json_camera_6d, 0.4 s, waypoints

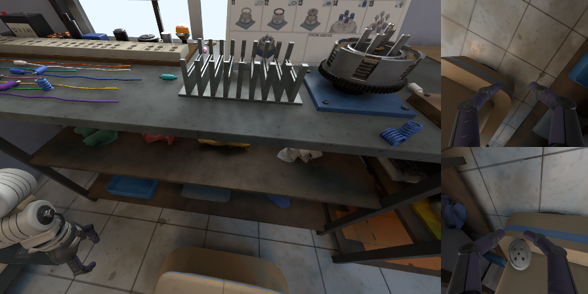R 392 564 405, -33 22 92, -33 89 -33, 32, tips 0 -25 146, 0 24 146. L -386 318 446, -2 73 68, -38 -64 67, 50, tips 0 34 146, 0 -33 147. Base. Head 8 49. Camera 962, 0 -65 -76
{"right": {"position": [0.392, 0.564, 0.405], "rotation": [0.886, 0.410, 0.217, -0.330, 0.886, -0.326], "gripper": 0.032, "thumb": [0.000, -0.025, 0.146], "index": [0.000, 0.024, 0.146]}, "left": {"position": [-0.386, 0.318, 0.446], "rotation": [-0.924, 0.250, -0.288, -0.381, -0.637, 0.670], "gripper": 0.050, "thumb": [0.000, 0.034, 0.146], "index": [0.000, -0.033, 0.147]}, "base": [0.000, 0.000, 0.000], "head": [0.139, 0.860]}

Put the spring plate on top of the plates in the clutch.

{"right": {"position": [0.357, 0.585, 0.403], "rotation": [0.774, 0.515, 0.367, -0.484, 0.856, -0.181], "gripper": 0.034, "thumb": [0.000, -0.026, 0.146], "index": [0.000, 0.025, 0.147]}, "left": {"position": [-0.386, 0.318, 0.447], "rotation": [-0.924, 0.250, -0.288, -0.381, -0.637, 0.670], "gripper": 0.051, "thumb": [0.000, 0.034, 0.146], "index": [0.000, -0.033, 0.147]}, "base": [0.000, 0.000, -0.001], "head": [0.132, 0.861]}
